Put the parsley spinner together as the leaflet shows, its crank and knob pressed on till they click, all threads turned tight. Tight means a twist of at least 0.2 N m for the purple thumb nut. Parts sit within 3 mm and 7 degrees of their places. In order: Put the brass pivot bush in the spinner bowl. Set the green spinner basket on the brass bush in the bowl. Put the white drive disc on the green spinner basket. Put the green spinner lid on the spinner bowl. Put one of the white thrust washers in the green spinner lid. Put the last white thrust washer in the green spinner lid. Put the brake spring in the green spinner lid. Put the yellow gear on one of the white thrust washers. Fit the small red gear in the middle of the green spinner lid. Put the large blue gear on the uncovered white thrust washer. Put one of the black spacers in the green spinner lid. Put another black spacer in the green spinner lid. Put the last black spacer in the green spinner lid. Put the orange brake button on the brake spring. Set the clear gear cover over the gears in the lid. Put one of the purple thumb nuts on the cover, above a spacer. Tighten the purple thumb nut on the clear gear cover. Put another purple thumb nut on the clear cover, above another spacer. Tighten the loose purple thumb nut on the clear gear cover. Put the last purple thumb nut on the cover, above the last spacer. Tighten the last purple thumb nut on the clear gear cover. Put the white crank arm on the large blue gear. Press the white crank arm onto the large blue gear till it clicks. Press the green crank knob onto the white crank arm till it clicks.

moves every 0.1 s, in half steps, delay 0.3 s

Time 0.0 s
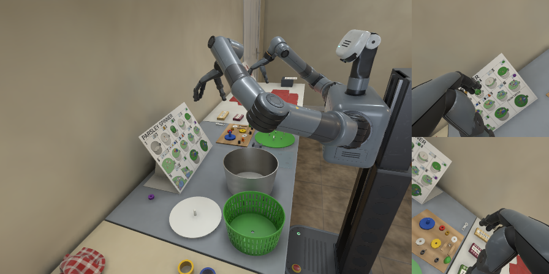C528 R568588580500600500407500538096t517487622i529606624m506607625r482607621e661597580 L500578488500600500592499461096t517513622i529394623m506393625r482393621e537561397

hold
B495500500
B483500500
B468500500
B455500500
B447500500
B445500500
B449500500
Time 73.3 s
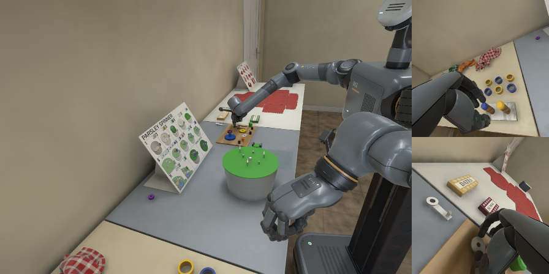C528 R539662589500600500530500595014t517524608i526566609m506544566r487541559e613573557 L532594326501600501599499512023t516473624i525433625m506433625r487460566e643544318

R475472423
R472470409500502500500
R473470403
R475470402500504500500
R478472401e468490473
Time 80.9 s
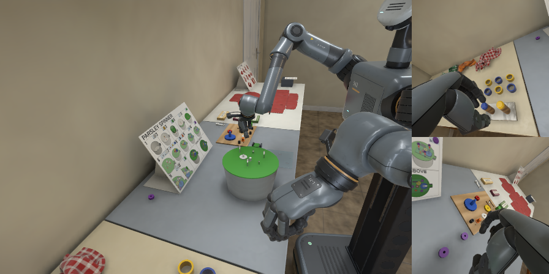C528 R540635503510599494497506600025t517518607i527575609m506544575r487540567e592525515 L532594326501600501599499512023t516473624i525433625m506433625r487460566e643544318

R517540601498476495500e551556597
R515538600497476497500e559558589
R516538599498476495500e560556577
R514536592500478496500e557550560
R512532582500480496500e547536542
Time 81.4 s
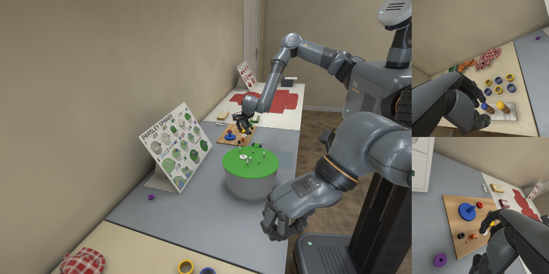C528 R545646530518598495474510596025t517518607i527575609m506544575r487540567e602537543 L532594326501600501599499512023t516473624i525433625m506433625r487460566e643544318

R511526564499484497500e531518524
R507516544500490500500
R503508523500494500500
hold
hold
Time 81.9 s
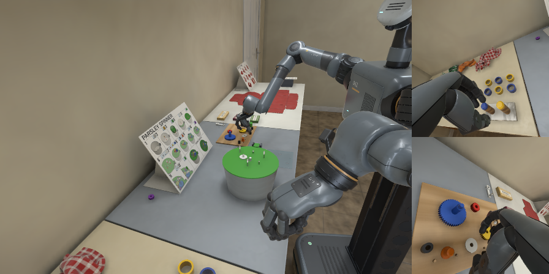C528 R549655552523597497457512589025t517518607i527575609m506544575r487540567e615548557 L532594326501600501599499512023t516473624i525433625m506433625r487460566e643544318

R498518499499502502500
R498536499
R500536500497500501500
R501524498
R503518499499500502500
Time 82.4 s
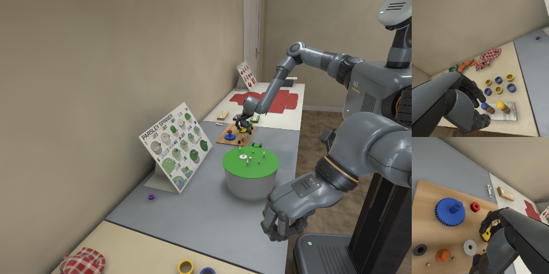C528 R549658553522597497456513589025t517518607i527575609m506544575r487540567e616549558 L532594326501600501599499512023t516473624i525433625m506433625r487460566e643544318

R504516500
hold
hold
Rt500503500i500498500
Rt500505500i499496500
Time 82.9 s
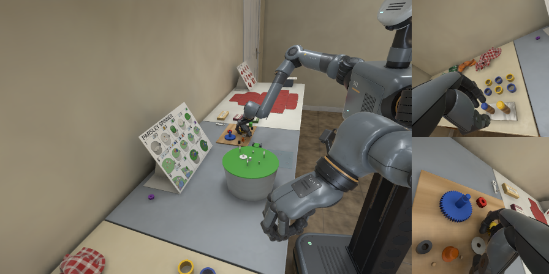C528 R549664553521598496456513589025t517518607i527575608m506544575r487540567e614553557 L532594326501600501599499512023t516473624i525433625m506433625r487460566e643544318

hold
Rt500503500i499496501
Rt500502500i500496501
Ri500496500
R500502500t500502500i500495500
Rt500503500i500495500
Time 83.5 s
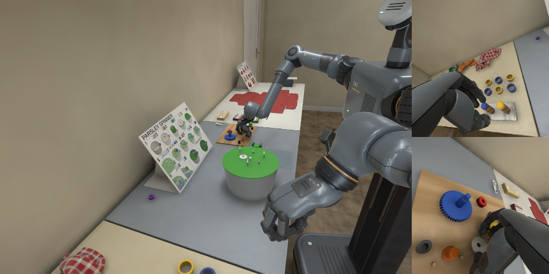C528 R549664553521598496456513589019t517522607i526571608m506544575r487540567e614553557 L532594326501600501599499512023t516473624i525433625m506433625r487460566e643544318

Rt500503500i500496500
Rt500500499i500499500
Rt500502499i500498499m500500498r500500498
Ri500497499m500500497r500500497
Rt501504499i500496499m500500497r500500497
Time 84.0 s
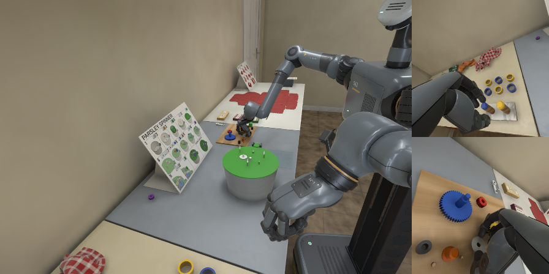C528 R549664553521598496456513589013t517525608i526565609m506544575r487540567e614553557 L532594326501600501599499512023t516473624i525433625m506433625r487460566e643544318

Rm500500497r500500497
Rt500503499m500500497r500500497
Rm500500497r500500497
Rm500500497r500500497
hold
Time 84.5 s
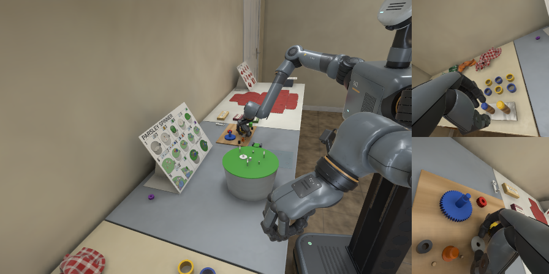C528 R549664553521598496456513589013t517525608i526565609m506544571r487540563e614553557 L532594326501600501599499512023t516473624i525433625m506433625r487460566e643544318

R500494500m500500497r500501498
R500488500
R499482502
R501480498t501502499i500497498r500501500
R498476484500496500500m500500502r500500501
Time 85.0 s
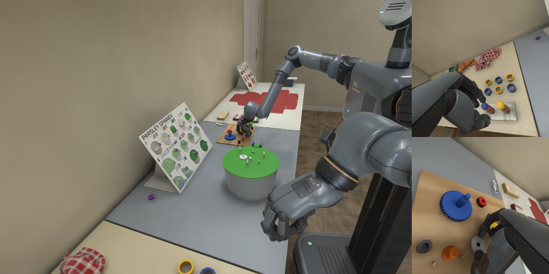C528 R549664553522598496456513589013t517525608i526565609m506544567r487541559e614553557 L532594326501600501599499512023t516473624i525433625m506433625r487460566e643544318

R497472466501490503500t500501499r500500502
R494470443500482504500i500497499m500500502
R493468421500476504500r500500502
R493462407499472506500
R494458404499470506500
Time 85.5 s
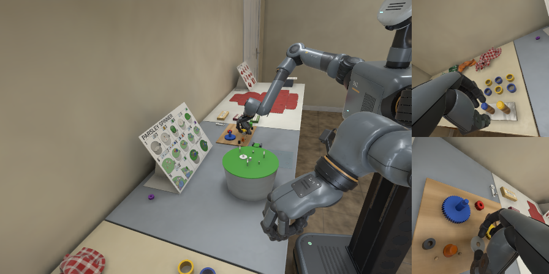C528 R549658550521598497452513587013t518525608i526565609m506544567r487541559e616550558 L532594326501600501599499512023t516473624i525433625m506433625r487460566e643544318

R494458404499470506500e488482488
R492458403499470506500e481480483
R493460405498470505500e481484483
R494458404498470505500e481482483
R493458405498472505500
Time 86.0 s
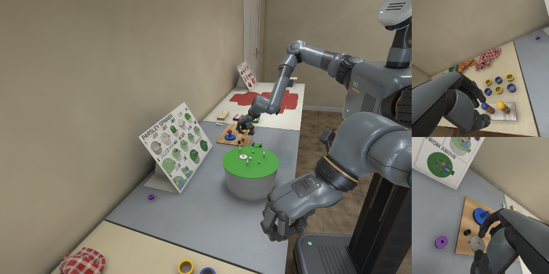C528 R547648528516599501433510574012t517525608i526565609m506544568r487541561e615546556 L532594326501600501599499512023t516473624i525433625m506433625r487460566e643544318

R493460405496470505500
R493458405496470505500
R493458405496470505500e473482471
R492458405496470505500e471478466
R492458403496470505500e473482466
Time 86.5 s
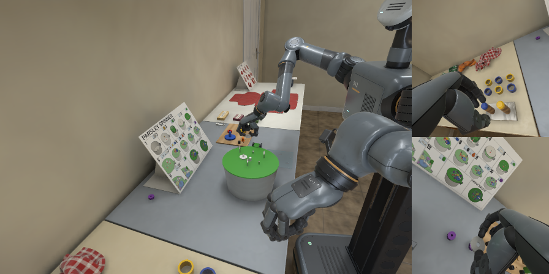C528 R544636499509600503413506549012t517525608i526565609m506544568r487541561e609542551 L532594326501600501599499512023t516473624i525433625m506433625r487460566e643544318

R493458405496470505500e474484465
R494462408496472505500e474486465
R494484414494474504500e471498466
R495508428494476504500
R495526452497484503500
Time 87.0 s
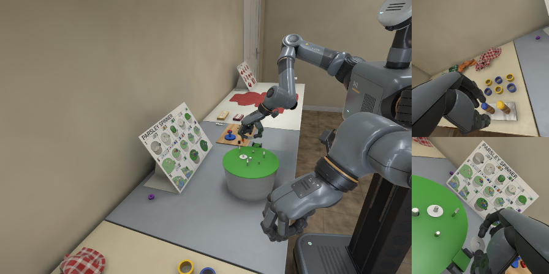C528 R542625473504600502403503523012t517525608i526565609m506544568r487541561e601537542 L532594326501600501599499512023t516473624i525433625m506433625r487460566e643544318

R497532477497492501500
R499522493m500500501
hold
hold
R502500501
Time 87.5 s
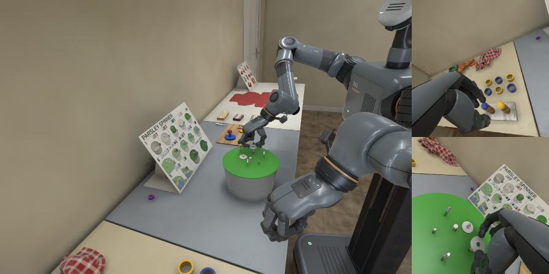C528 R541626457501600499400501505012t517525608i526565609m506544568r487541561e594540534 L532594326501600501599499512023t516473624i525433625m506433625r487460566e643544318

hold
hold
R499500502
hold
hold
hold
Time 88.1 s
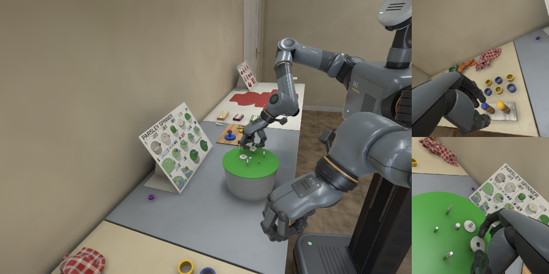C528 R541628457501600498400501505012t517525608i526565609m506544569r487541561e594541535 L532594326501600501599499512023t516473624i525433625m506433625r487460566e643544318

R504508502502500501500
R505514502
R504514500
R502512501
R500510500
R500508500
R500506500
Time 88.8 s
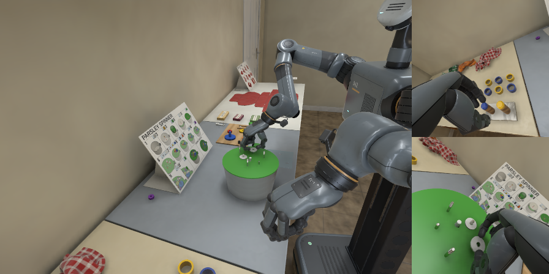C528 R541630457501600499400501505012t517525608i526565609m506544569r487541561e593543534 L532594326501600501599499512023t516473624i525433625m506433625r487460566e643544318

hold
hold
hold
R500502500
R499506502
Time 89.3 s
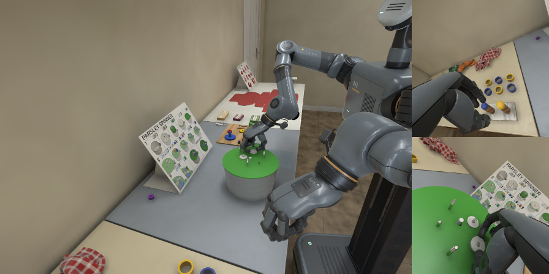C528 R541632457500600499400501505012t517525608i526565609m506544569r487541561e593544534 L532594326501600501599499512023t516473624i525433625m506433625r487460566e643544318

R499510502
R502508501i500498499
R502504501i500499500
Rt500499500i500501500
Rt500498500i500501500
Rt500497500i500502500
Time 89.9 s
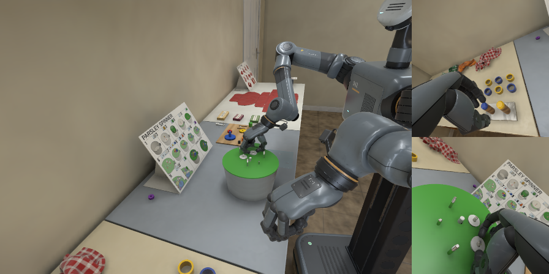C528 R541633457501600499400501505012t517526608i526565609m506544569r487541561e592545534 L532594326501600501599499512023t516473624i525433625m506433625r487460566e643544318

Rt500497500i500504500
Rt500497500i500505500m500500503r500499503
Rm500500505r500499504
Rr500499504
Ri500501500m500500503
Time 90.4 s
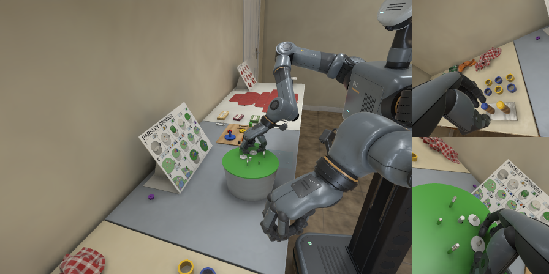C528 R542634457501600499400501505017t517522608i526569609m506544569r487541561e592545534 L532594326501600501599499512023t516473624i525433625m506433625r487460566e643544318

Rr500500502
Rm500500501
R500500500m500500501
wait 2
R500480500t500497500i500503500e503482497
R500458500e511468500
R500438500t500495500i500505500e517460505
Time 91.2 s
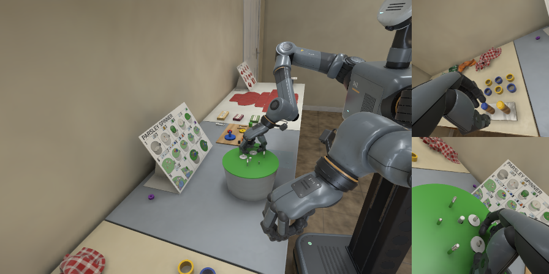C528 R541634457501600499400501505020t517521608i526572609m506544575r487540567e592545534 L532594326501600501599499512023t516473624i525433625m506433625r487460566e643544318

R502426501e523458508
R503420499e524456506
R502426501
R500440500
R498456499
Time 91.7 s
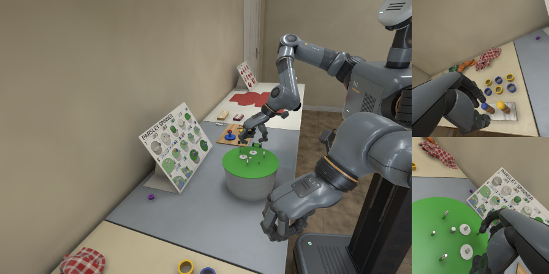C528 R541621457500600499400500505027t517516608i527577609m506544575r487540567e596537535 L532594326501600501599499512023t516473624i525433625m506433625r487460566e643544318

R500478500
R500494500
hold
hold
hold
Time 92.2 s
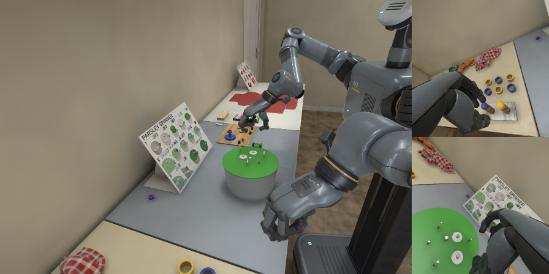C528 R541607457500600499400500505029t517515608i527577609m506544575r487540567e600530537 L532594326501600501599499512023t516473624i525433625m506433625r487460566e643544318

hold
R502500496501498498500
R502498495499494497500e498512505
R502498490497492497500e496526514
R502498490495490496500e495534515
R502496490493488495500e497536516
R500494491493486495500e498546523
R498490495493486495500e500556526
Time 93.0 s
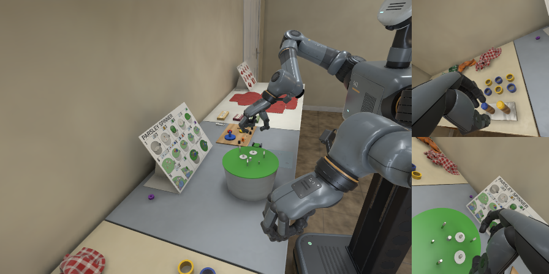C528 R542607455502600498400502501029t517515608i527577609m506544575r487540567e600533538 L532594326501600501599499512023t516473624i525433625m506433625r487460566e643544318

R497488503493486497500e505560528
R493488512491484496500e511564531
R489486521490486498500e516568533
R486486533492488499500e522566534
R484488546494488499500e527570534
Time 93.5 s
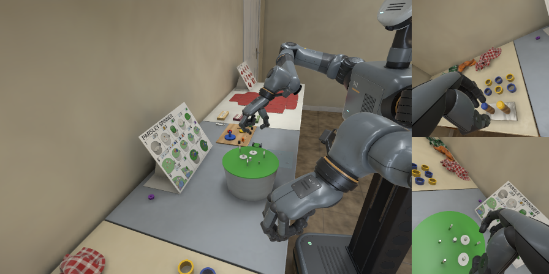C528 R541605454507599492401506487029t517515608i527577609m506544575r487540567e600546544 L532594326501600501599499512023t516473624i525433625m506433625r487460566e643544318

R482488560493488501500e538570534
R481492573494492504500e543568532
R484498587497494503500e548566530
R486498597498494504500e553558528
R490502603500496504500e555552524
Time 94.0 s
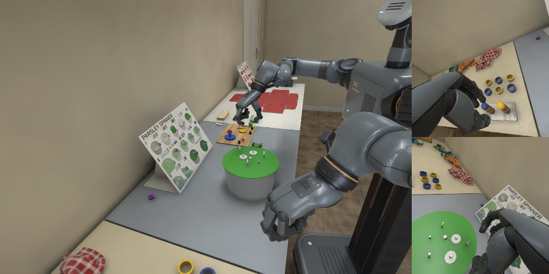C528 R538601463508599486403505475029t517515608i527577609m506544575r487540567e606564553 L532594326501600501599499512023t516473624i525433625m506433625r487460566e643543318

R497506606505498504500e559546524
R504510611507498505500e561540520
R509510609507500505500e562532518
R513510604507500503500e557526514
R518510599510500502500e552518512
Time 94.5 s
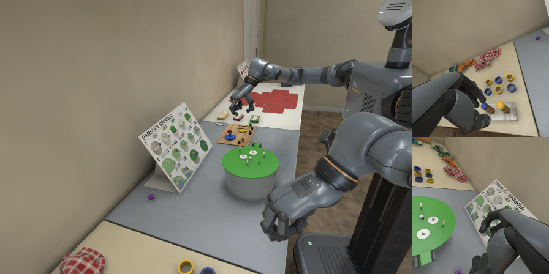C528 R534601493504599486404500471029t517515608i527577609m506544575r487540567e621580560 L532594326501600501599499512023t516473624i525433625m506433625r487460566e643544318

R519510591511500500500e549518508
R521508581511500500500e543514506
R520506568508500501500e539506506
R520504555508500501500e533504506
R516502544507500499500e523502503
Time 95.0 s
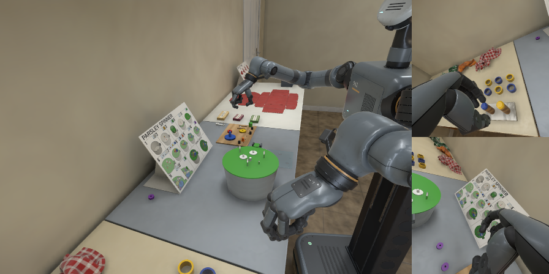C528 R538604520501600494404499471029t517515608i527577609m506544575r487540567e637587564 L532594326501600501599499512023t516473624i525433625m506433625r487460566e643544318

R511502529505500498500
R504500515
R502500505502500501500
hold
R500500500
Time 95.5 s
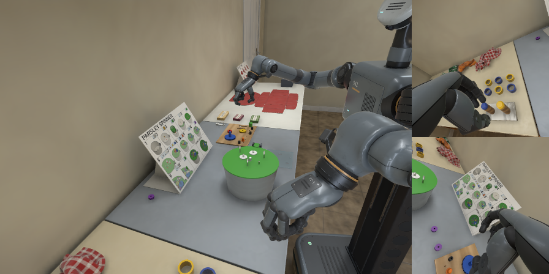C528 R542605533500600500404500470029t517515608i527577609m506544575r487540567e645588565 L532594326501600501599499512023t516473624i525433625m506433625r487460566e643543318

hold
R500496500t500503500i499496500
R500480504500502500500t500509500i499491500
R500468515500506500500t500505500i500499499
R502486540500516500500t501503499i500497498m500500498r500500498
R503518563500526500500t500501500i499495500m500501500r500499500
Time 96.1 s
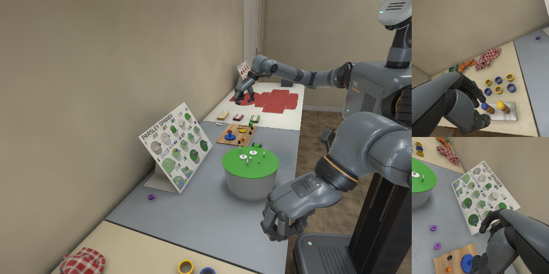C528 R543604533500600500404500470026t517517608i527575609m506544575r487540567e646588565 L532594326501600501599499512023t516473624i525433625m506433625r487460566e643543318

R503550569500528500500i500496501m500500501r500500501
R503570567498526499500t500502501i500496501m500500501r500500501
R502578564500526500500t500503500
R501580562502526501500t500504500
R504580561500526500500t500501499i500498499
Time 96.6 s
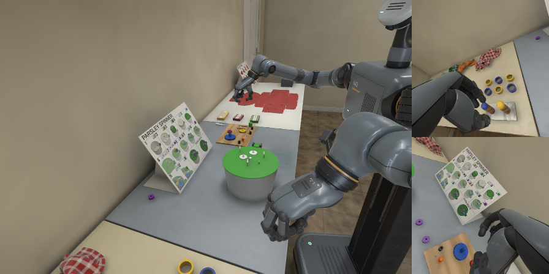C528 R543608547500600500401500489017t517522608i526568609m506544575r487540567e650588566 L532594326501600501599499512023t516473624i525433625m506433625r487460566e643543318

R503580563500526500500t500502499i499496499m500500497r500500497
R503580563502526501500t500499500i500499500m500500499r500500499
R503580563502526501500t500502500i500499500m500500499
R503580563500526500500t500501500i500502500m500500502r500500502
R502576560500526500500i500502500
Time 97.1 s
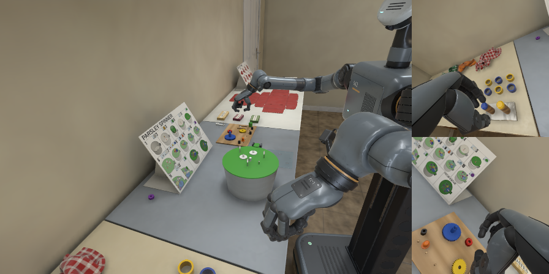C528 R543627562500600499401500511012t517526607i526565608m506544574r487540566e656595563 L532594326501600501599499512023t516473624i525433625m506433625r487460566e643543318

R501568553502522501500
R501560546502520501500
R501544538502516501500
R500532524500510500500
R501516512500506500500
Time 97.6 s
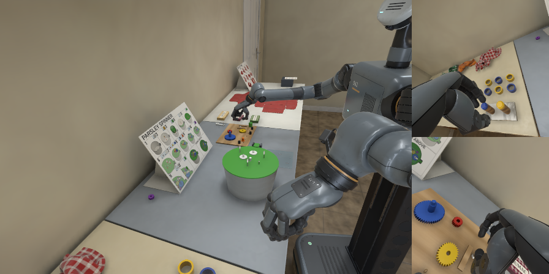C528 R544650580500600499406500535011t518527607i526566609m506544575r487540567e657603560 L532594326501600501599499512023t516473624i525433625m506433625r487460566e643543318

R500504504502502501500
hold
hold
hold
hold
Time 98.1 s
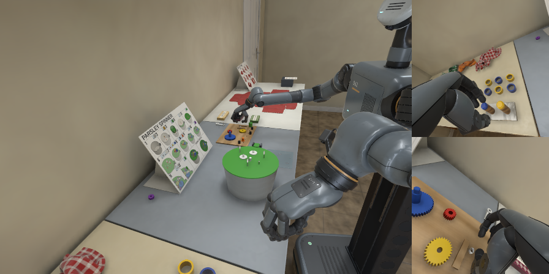C528 R544656585500600500409500542011t518527607i526566609m506544575r487540567e655606558 L532594326501600501599499512023t516473624i525433625m506433625r487460566e643543318

hold
R501498498
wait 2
R502504501
R503518503
R503534503
R503534503
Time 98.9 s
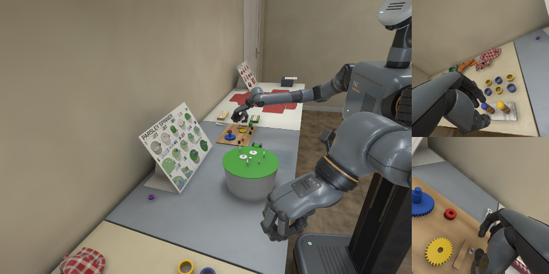C528 R544656584500600500409500542011t518527607i526566609m506544575r487540567e655606558 L532594326501600501599499512023t516473624i525433625m506433625r487460566e643543318

R502526501
R500518500
R500516500
R500510500
hold
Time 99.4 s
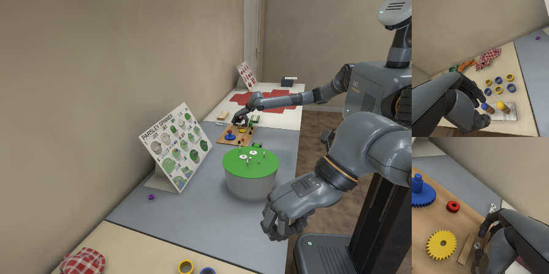C528 R545663585500600500409500542011t518527607i526566609m506544575r487540567e655608556 L532594326501600501599499512023t516473624i525433625m506433625r487460566e643543318

hold
Rt500505500i500496500
hold
Ri500496500
Ri500496500
Ri500496500
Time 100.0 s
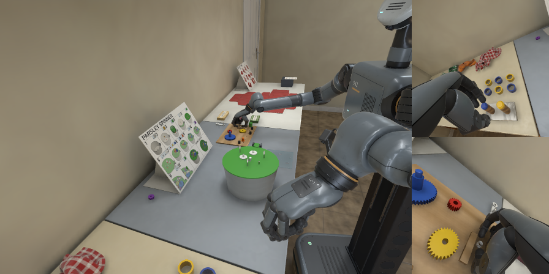C528 R545665585500600500409500542010t517528607i526565609m506544575r487540567e655609556 L532594326501600501599499512023t516473624i525433625m506433625r487460566e643543318

Rt500501500i500496500
Rt500502500i500496500
Rt500503500i500496500
Rt500499500i500499500
Rt500502499i500498499m500500498r500500498
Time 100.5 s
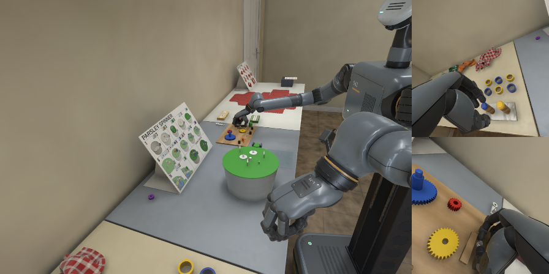C528 R545665585500600500409500542002t518532607i525558609m506544575r487540567e655609556 L532594326501600501599499512023t516473624i525433625m506433625r487460566e643543318

Rt500503498i500498498m500500497r500500497
Rt501505498i500496498m500500497r500500497
Rt501504499m500500497r500500497
Rm500500497r500500497
Rm500500497r500500497
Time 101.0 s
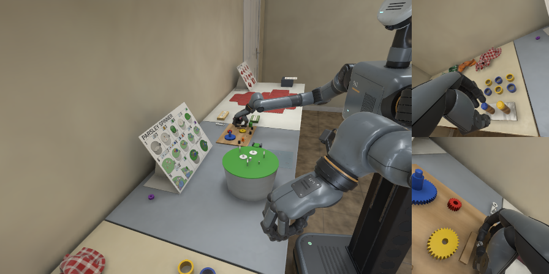C528 R545665585500600500409500542000t517533607i525556608m506544573r487540565e655609556 L532594326501600501599499512023t516473624i525433625m506433625r487460566e643543318

Rm500500497r500500497
Rm500500497
R500496500
R500490500m500500497r500501499
R502484501
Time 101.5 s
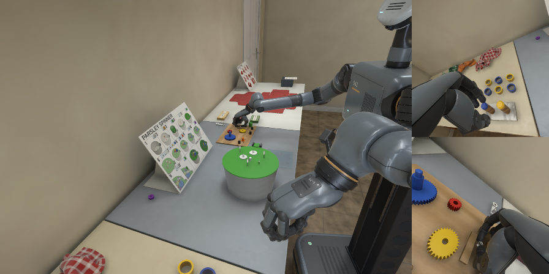C528 R545665585500600500409500542000t517534607i525556609m506544568r487540560e655609556 L532594326501600501599499512023t516473624i525433625m506433625r487460566e643543318

R502480501
R501476494500498500500r500501499
R498470484500494500500
R497470466500486500500
R498472440500476500500
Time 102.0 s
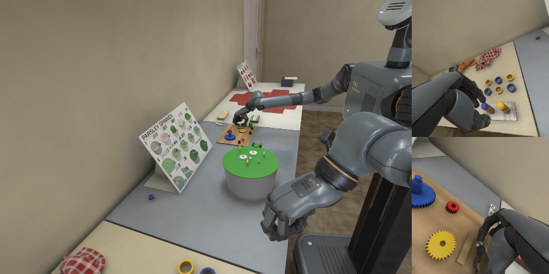C528 R545661585500600500409500542000t517534607i525556609m506544565r487541559e656608557 L532594326501600501599499512023t516473624i525433625m506433625r487460566e643543318

R499476423498468499500
R499476419498464499500
R498476416500464500500
R498476414500464500500e500482511
R498476414498464499500
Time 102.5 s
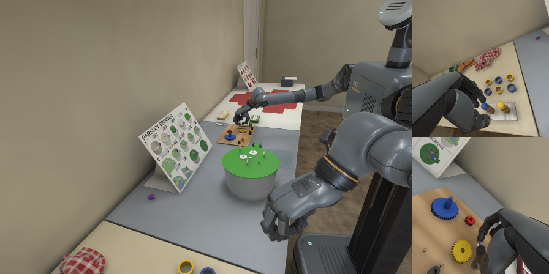C528 R545653571500600500403500522000t517534607i525556609m506544565r487542558e658605558 L532594326501600501599499512023t516473624i525433625m506433625r487460566e643543318

R496474415498464499500
R496474415500464500500
R498476414500464500500
R498476414498464499500
R498476414498464499500
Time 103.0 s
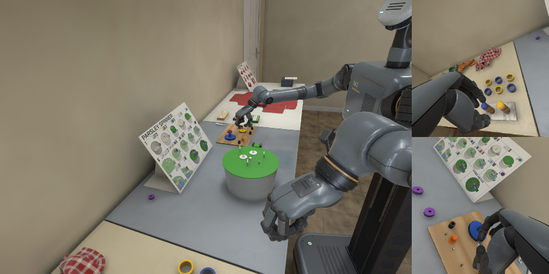C528 R544647547500600500401500488000t517534607i525556609m506544565r487542558e658601561 L532594326501600501599499512023t516473624i525433625m506433625r487460566e643544318

R498474416500464500500
R498474416500464500500
R496474413498464499500
R496474413498464499500
R498476416498464499500
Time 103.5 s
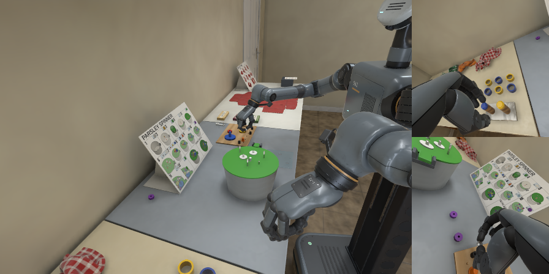C528 R544641526500600500409500459000t517534607i525556609m506544565r487542558e651600561 L532594326501600501599499512023t516473624i525433625m506433625r487460566e643544318

R498476416500464500500
R498476416500464500500
R498474416498464499500
R498476416498464499500
R498480416500466500500
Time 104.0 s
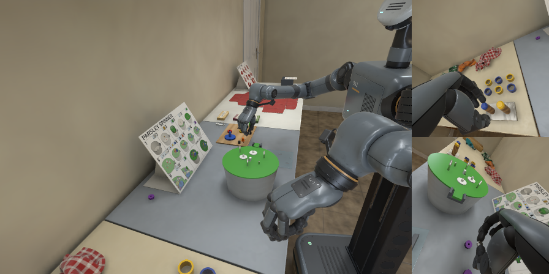C528 R543634503500600500428500431000t517534607i525556609m506544565r487542558e638600559 L532594326501600501599499512023t516473624i525433625m506433625r487460566e643544318

R498482414500466500500
R499484412498464499500
R498488416498464499500
R498492416499464502500
R498494414500464500500
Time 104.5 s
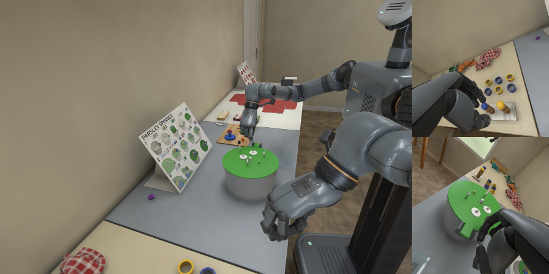C528 R543628479500600501455501411000t517534607i525556609m506544565r487542558e622601552 L532594326501600501599499512023t516473624i525433625m506433625r487460566e643544318

R498494414500464500500
R498494414500464500500
R500494415500466500500
R499492419497468501500
R499492428497470501500
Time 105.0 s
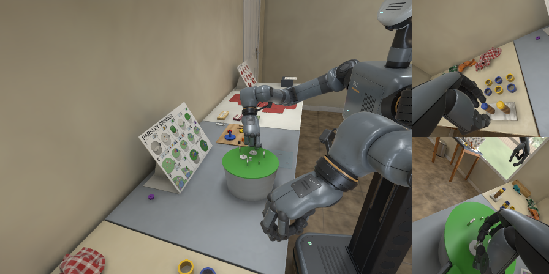C528 R542626456500600501488501401000t517534607i525556609m506544565r487542558e605600538 L532594326501600501599499512023t516473624i525433625m506433625r487460566e643544318

R499498443500476500500
R499510462500484500500
R500514480499490502500
hold
hold
